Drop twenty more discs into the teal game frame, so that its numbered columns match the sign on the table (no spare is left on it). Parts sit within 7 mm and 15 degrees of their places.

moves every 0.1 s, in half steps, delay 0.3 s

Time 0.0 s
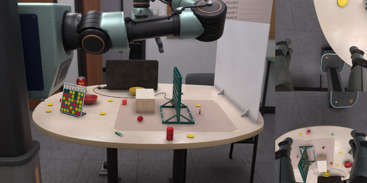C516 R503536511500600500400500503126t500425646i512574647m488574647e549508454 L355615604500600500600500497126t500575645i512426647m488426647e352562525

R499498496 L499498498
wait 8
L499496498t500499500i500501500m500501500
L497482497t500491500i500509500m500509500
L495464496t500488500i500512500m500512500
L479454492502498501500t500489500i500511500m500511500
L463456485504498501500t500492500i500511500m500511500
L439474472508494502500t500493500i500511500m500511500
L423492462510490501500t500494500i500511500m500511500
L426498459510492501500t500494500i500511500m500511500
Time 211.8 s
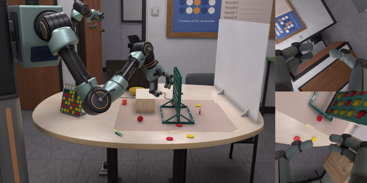C516 R532593566545586523568450553033t500475629i512524630m488524630e459586504 L434522741534542584442580484032t500525630i512476631m488476631e371564683

R515518498489466495500
R514520496491464495500
R512520493491462495500
R512518493493462496500
R510518494495462496500
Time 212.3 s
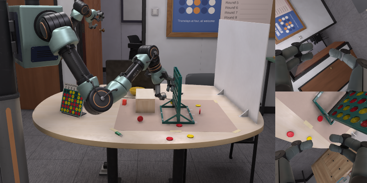C516 R536597566542587525552454572033t500475629i512524630m488524630e461585503 L434522741534542584442580484032t500525630i512476631m488476631e371564683

R509518496495460496500
R507516496495462496500
R507516498495462496500
R507516498493460496500
R506514500492462498500
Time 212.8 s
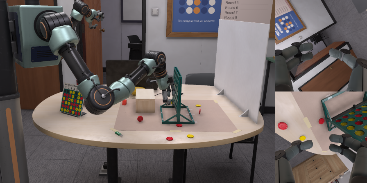C516 R539603565535588533521459589033t500475629i512524630m488524630e464582497 L434522741534542584442580484032t500525630i512476631m488476631e371564683

R506514500492462498500
R506514502495462496500
R506514500495462496500
R506516500493462496500
R506518500493462496500
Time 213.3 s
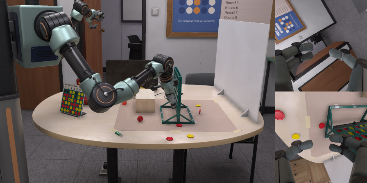C516 R541608565524589538488464593033t500475629i512524630m488524630e466580498 L434522741534542584442580484032t500525630i512476631m488476631e371564683

R506518500491462495500
R507518498491462495500
R505520497491462493500
R507520498491462493500
R507522498491462493500
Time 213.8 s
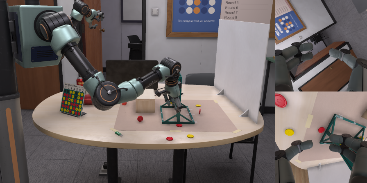C516 R543613566514591539455471585033t500475629i512524630m488524630e469579502 L434522741534542584442580484032t500525630i512476631m488476631e371564683

R506520500491462493500
R506520500491464493500
R508518502491462493500
R507518504490462493500
R506514508490464493500
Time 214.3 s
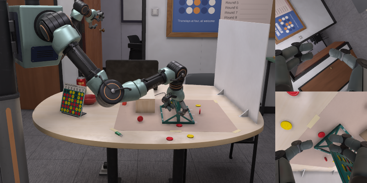C516 R545619565506594535427480566033t500475629i512524630m488524630e472579509 L434522741534542584442580484032t500525630i512476631m488476631e371564683

R507510512490462493500
R508508515490464491500
R509504519490464491500
R508502523490464491500
R511500526490464491500
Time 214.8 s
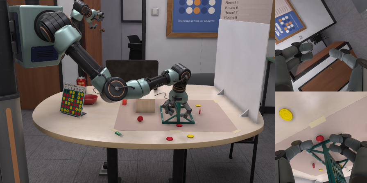C516 R547624567501596528408489539033t500475629i512524630m488524630e475577518 L434522741534542584442580484032t500525630i512476631m488476631e371564683

R510502530488464490500
R510504530490468491500
R509510527492472492500
R505518520493480494500
R502524515495488495500
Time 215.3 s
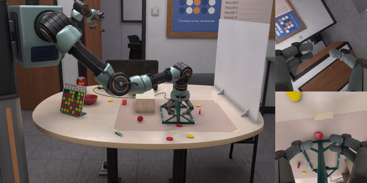C516 R550625573500598519400499506033t500475629i512524630m488524630e478574529 L434522741534542584442580484032t500525630i512476631m488476631e371564683

R500516506
hold
R499498498500500500500
hold
hold
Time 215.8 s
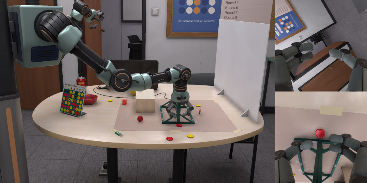C516 R552630579503599514401504490033t500475629i512524630m488524630e478572536 L434522741534542584442580484032t500525630i512476631m488476631e371564683

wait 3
R497500497
hold
R499498498
hold
hold
R501524502
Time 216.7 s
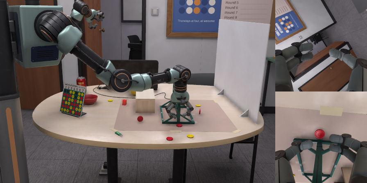C516 R552630578502599513401504490033t500475629i512524630m488524630e478573536 L434522741534542584442580484032t500525630i512476631m488476631e371564683

R505550505
R504558507
R503544505
R499532504
R499518502
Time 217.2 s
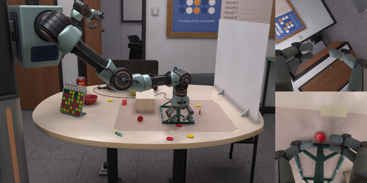C516 R553637579502599513401503490033t500475629i512524630m488524630e479571538 L434522741534542584442580484032t500525630i512476631m488476631e371564683

hold
Ri500500501
R496500499
hold
Rt500505500i500497501m500496500
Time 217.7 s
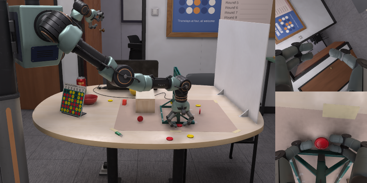C516 R554643580503599513401504490032t500475629i512524630m488524630e481568541 L434522741534542584442580484032t500525630i512476631m488476631e371564683

Ri500496501m500495500
R497502497i500496501
Rt500503500i500496501m500495500
Rt500499500i500501501m500499500
R499502498t500501498i500501500m500498499
Rt500503497i500499499m500496498
Rt500504498
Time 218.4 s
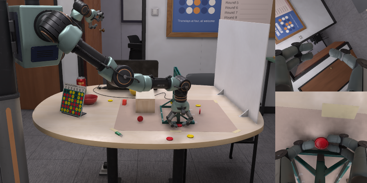C516 R553643580503599513401504490024t500478630i512519630m488521631e480569541 L433522741534542584442580484032t500525630i512476631m488476631e371564683

R499498498t500505498i500498500m500495498
R497488495500502500500
R497476489502504501500i500498500m500494498
R495462474503508503500i500498500
R490454460506516508500
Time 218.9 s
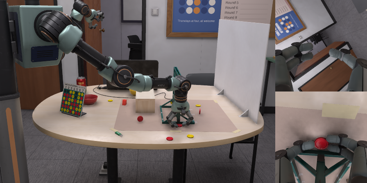C516 R553643580502599513401504490024t500478629i512518629m488521631e480569541 L434522741534542584442580484032t500525630i512476631m488476631e371564683

R483456441509524513500
R480462432510530517500
R480466432510532517500
R483466441510534515500
R490466454511536513500
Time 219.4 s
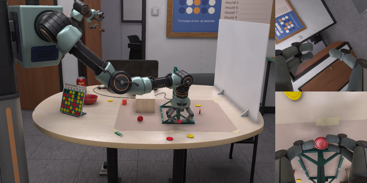C516 R551634570498598518400497505023t500479629i512517630m488521631e478574531 L434522741534542584442580484032t500525630i512476631m488476631e371564683

R498462464514536510500
R507456475515536506500t500503499i500499500m500495498
R515450485515536504500
R521446498514536502500
R526444503517536499500
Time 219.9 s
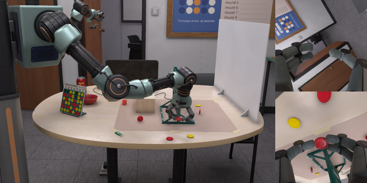C516 R548625558495595530408484535023t500479629i512517630m488521631e477575513 L434522741534542584442580484032t500525630i512476631m488476631e371564683

R528442510518536497500
R532444513518534497500
R533442516519534497500
R533444516519534497500
R532444517520534495500
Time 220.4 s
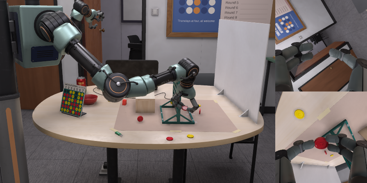C516 R555611559507590543424477560023t500478629i512517630m488520631e478572504 L434522741534542584442580484032t500525630i512476631m488476631e371564683

R532444519522534496500
R531446517522532496500
R529450516522532496500
R526454518522532496500
R524458517523532494500
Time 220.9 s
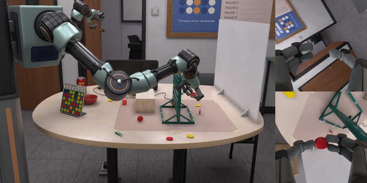C516 R565596564525580554444466576023t500478629i512517630m488520631e480569501 L434522741534542584442580484032t500525630i512476631m488476631e371564683

R523460515523532494500
R521462514522532496500
R518464518522532496500
R513468520524532494500
R509472521524530494500
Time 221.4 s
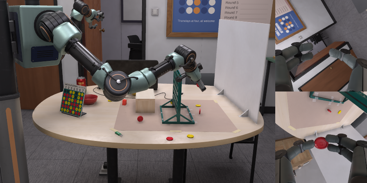C516 R573585568544568559466452581023t500478629i512517630m488520631e479569500 L434522741534542584442580484032t500525630i512476631m488476631e371564683

R506470524524532496500
R503468528521532498500
R500466531521532500500
R498464531520534502500
R494460527520534503500
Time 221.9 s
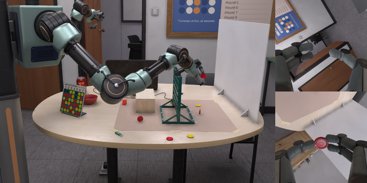C516 R577576574563554556487436576023t500478629i512517630m488520631e476573502 L434522741534542584442580484032t500525630i512476631m488476631e371564683

R492456523519534505500
R491452518519534505500
R488450513524532505500
R485450508526526503500
R486454504526520503500
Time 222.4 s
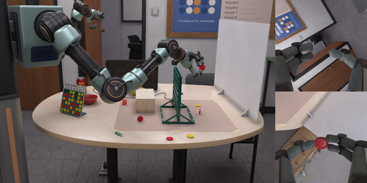C516 R576566581577547544511423564023t500478629i512516630m488520631e474577514 L434522741534542584442580484032t500525630i512476631m488476631e371564683

R487466501520514502500t500504499i500498499m500495498
R492480498513508499500
hold
hold
hold
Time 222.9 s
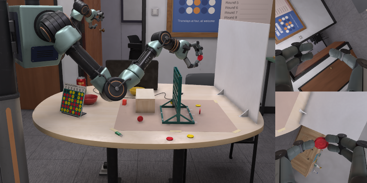C516 R573556583583541537523413543023t500478630i512516630m488520631e474578522 L434522741534542584442580484032t500525630i512476631m488476631e371564683

B499503504
B497511515
B493523531
B489535547
B485544560
B483549567
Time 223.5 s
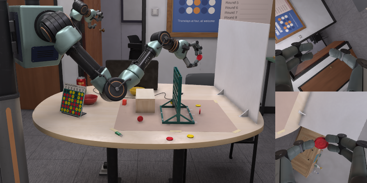C516 R573556587583540539523412543023t500478630i512516630m488520631e473579525 L430522742532542585442580483032t500525630i512476631m488476631e368564684

B481552571
B482550569
B484546564
B487538554
B491528540
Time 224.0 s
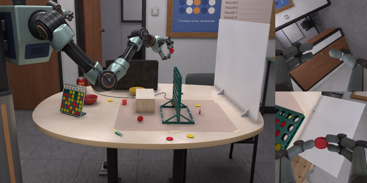C516 R541555643573540555513413547023t500478630i512516630m488520631e459579560 L369522764514542590448580471032t500525630i512476631m488476631e321564693

B495515523
hold
hold
hold
hold
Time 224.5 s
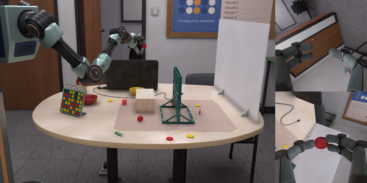C516 R508555682563540567504413548023t500478630i512516630m488520631e442579585 L317522771499542591454580462032t500525630i512476631m488476631e284564693

hold
hold
hold
hold
R505500495501502502500
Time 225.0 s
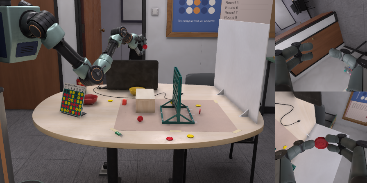C516 R510555681562540567504412548023t500478630i512516630m488520631e442579585 L319522771498542591454580462032t500525630i512476631m488476631e284564693

R508500494505506504500
R515504490509512507500
R523508486514518508500
R533510478520522510500
R539514472526524510500
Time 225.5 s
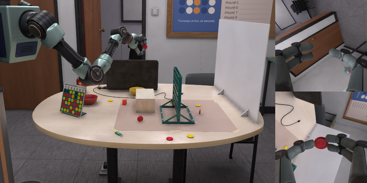C516 R511556681563540567507412547023t500478630i512516630m488520631e442579585 L319522771498542591453580462032t500525630i512476631m488476631e284564693

R542512468531524507500
R538510467532522505500
R536506469534520503500
R531506469534520505500
R529506471534522505500
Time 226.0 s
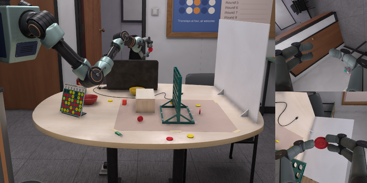C516 R520559675572533561521406526023t500478630i512516630m488520631e443580580 L319522771498542591454580462032t500525630i512476631m488476631e284564693

R526506474534522505500
R526506474533522507500
R524506475533522507500
R524502475535522508500
R523504477535520508500
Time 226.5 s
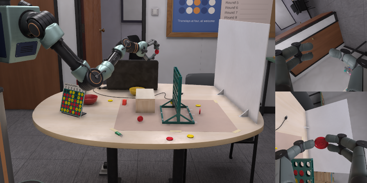C516 R529560668582519554527404492023t500478630i512516630m488520631e443581573 L319522771498542591454580462032t500525630i512476631m488476631e284564693

R522504479533520507500
R521504479533522509500
R523504477533522509500
R523504477533520507500
R523504477533522507500
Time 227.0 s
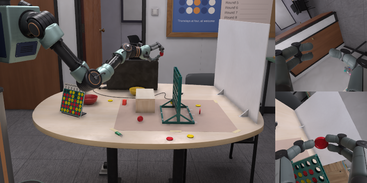C516 R535562662590510543529414458023t500478630i512516630m488520631e441582574 L319522771498542591454580462032t500525630i512476631m488476631e284564693

R521502477533522509500
R521502479533522507500
R522502479533522507500
R522502479533520507500
R523500477533522507500
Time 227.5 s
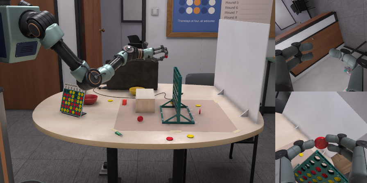C516 R542564656596507527525433430023t500478630i512516630m488520631e441582578 L319522771498542591454580462032t500525630i512476631m488476631e284564693

R524504475533522507500
R523506477534522505500
R524514480530520504500
R525518484524516505500
R524524488516512502500
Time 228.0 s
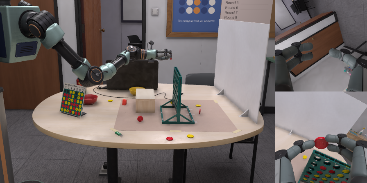C516 R548565650599508510512459409023t500478630i512516630m488520631e442579583 L319522771498542591454580462032t500525630i512476631m488476631e284564693

R519526491510506501500
R510518494
R503506497
hold
hold
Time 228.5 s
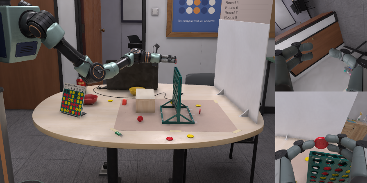C516 R555571646600510499501478402023t500478630i512516630m488520631e444576588 L319522771498542591454580462032t500525630i512476631m488476631e284564693

hold
hold
hold
R498496499
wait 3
R497506497
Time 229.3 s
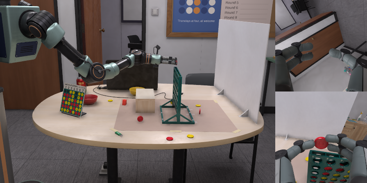C516 R555572646600510499501478402023t500478630i512516630m488520631e444576588 L319522771498542591454580462032t500525630i512476631m488476631e284564693

R497514497t500505498m500496499
R497516497
R499512498
R499510498
R498506499
R498504499
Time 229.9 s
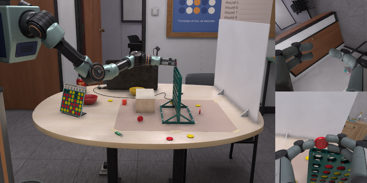C516 R555574646600510499501478402023t500479630i512516630m488521631e444577588 L319522771498542591454580462032t500525630i512476631m488476631e284564693

R499504498
hold
hold
hold
R499494498t500502499i500499499m500497499
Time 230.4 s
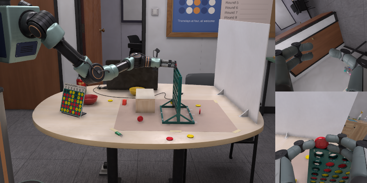C516 R555576646600510499501478402023t500479630i512517630m488521631e443577588 L319522771498542591454580462032t500525630i512476631m488476631e284564693

Rt500501500i500499500m500499500
R499494498t500498500i500502500m500502500
R499494498t500497500i500503500m500503500
R490488499499502502500t500495500i500506500m500505500
R481484503499502504500t500497500m500502500
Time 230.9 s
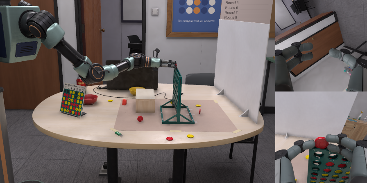C516 R555576646600510499501478402023t500479630i512517630m488521631e443577588 L319522771498542591454580462032t500525630i512476631m488476631e284564693

R463490514499502510500i500504500m500501499
R449502525497504518500
R441522540494506527500i500502501
R440540552493506533500
R438550557494504538500
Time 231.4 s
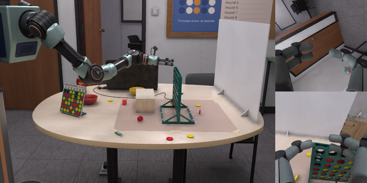C516 R550575648599515498501478403032t500474630i512523630m488524631e442578588 L319522770498542591454580462032t500525630i512476631m488476631e284564693

R434552556495502540500
R431552553495502540500t500501499
R430550549495502540500
R427548546497502541500
R422546540497502541500
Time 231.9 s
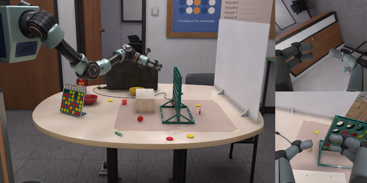C516 R533587662589545492505473404033t500474630i512524631m488524631e435576602 L319522771498542591454580462032t500525630i512476631m488476631e284564693

R416544534497502541500
R413542529499500539500
R408542524499498539500
R403544520499496539500
R402542516501496540500
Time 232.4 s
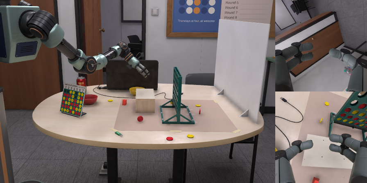C516 R512601674567573489514473405032t500475629i512524631m488524631e430570613 L319522771498542591454580462032t500525630i512476631m488476631e284564693

R403542514503496540500
R401540512506494539500
R400538507506494539500
R401536505506494539500
R405534506506494539500
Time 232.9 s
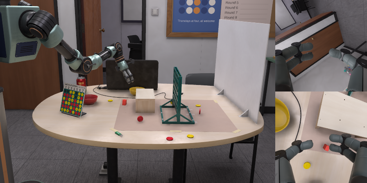C516 R486613679538592492525482405032t500475629i512524631m488524631e424571616 L319522771498542591454580462032t500525630i512476631m488476631e284564693

R416540503505494535500
R431542501505496528500
R457540498503498519500
R478532498503500511500
R490520497
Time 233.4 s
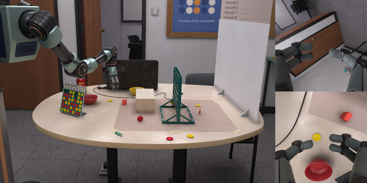C516 R461624682506600498535496406032t500475629i512524631m488524630e418576614 L319522771498542591454580462032t500525630i512476631m488476631e284564693

hold
hold
R501498496
R501502498
R504526501501498498500
R507550504
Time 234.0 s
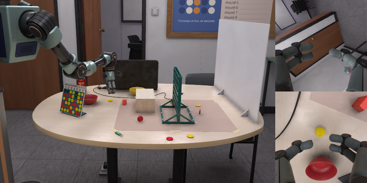C516 R456630682499600500535500406032t500475629i512524631m488524630e417577613 L319522771498542591454580462032t500525630i512476631m488476631e284564693

R508556502
R504548501
R502532501
R501518498
R501508498
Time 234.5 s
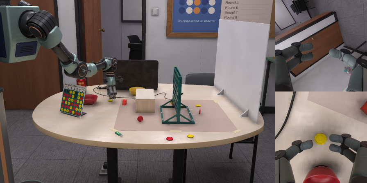C516 R457640683500600499536499407032t500475629i512524631m488524630e418577613 L319522771498542591454580462032t500525630i512476631m488476631e284564693

hold
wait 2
R499498496t500505500i500495500m500495500
hold
Ri500495500m500495500
Rt500498500i500500499m500499500
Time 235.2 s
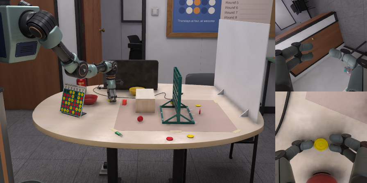C516 R457644683500600500536500407032t500475629i512524631m488524630e418576614 L319522771498542591454580462032t500525630i512476631m488476631e284564693

Rt500500499i500499499m500498499
Rt500501499
R501492498t500503499i500498500m500497499
R501480498t500503499i500498500
R506464500499500496500t500503499i500498500m500497499
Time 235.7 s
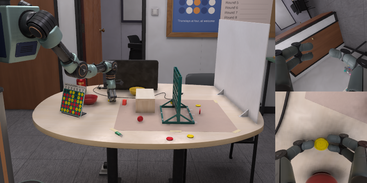C516 R457644683500600500536500407026t500477629i512520630m488521631e418576614 L319522771498542591454580462032t500525630i512476631m488476631e284564693

R515446500498502493500t500504499i500498500m500496499
R533430501496502484500i500498499m500495498
R556426501492504475500t500505498i500497499m500494498
R574428502491506466500t500505498m500493498
R585434499490506462500
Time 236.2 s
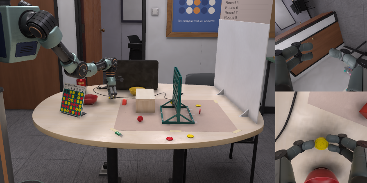C516 R459637683503600499535498406023t500479629i512517630m488521631e418576614 L319522771498542591454580462032t500525630i512476631m488476631e284564693

R589440494492506460500m500493497
R593440489494506461500
R592442484498504462500
R593442480498502462500
R592444474501502461500
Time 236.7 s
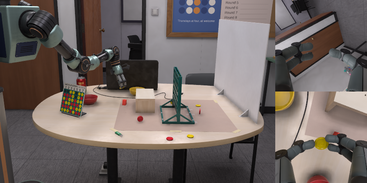C516 R479619683532594491528482406023t500479630i512516630m488521631e421570619 L319522771498542591454580462032t500525630i512476631m488476631e284564693

R589446471503504461500
R587448464503504459500
R585448464505502460500
R577452462507502460500
R575450457507502460500
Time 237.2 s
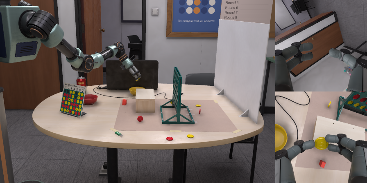C516 R504604678561578489516473405022t500479630i512516630m488521631e426569617 L319522771498542591454580462032t500525630i512476631m488476631e284564693

R569450455505500460500
R565450452505500460500
R564450449505498460500
R562448449507498460500
R563444445506498458500
